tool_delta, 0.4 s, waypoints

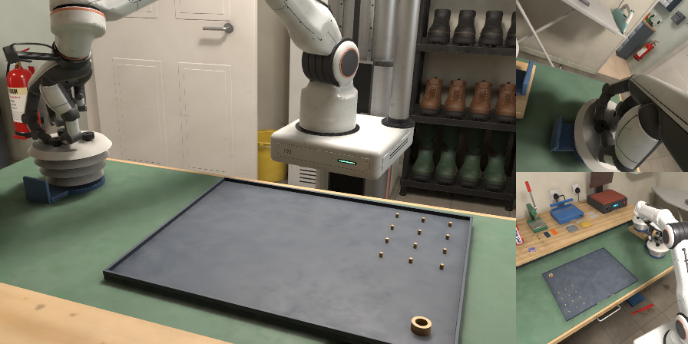R -395 340 1018, 2 100 1, -64 0 77, 0, tips 11 50 154, 38 80 156, 9 63 99, -14 58 88, -30 58 79. Base. Camera 1263, 0 36 93, 100 0 0

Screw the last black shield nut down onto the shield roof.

R500500500t510500498i493499498m500500500r500500500l500500500
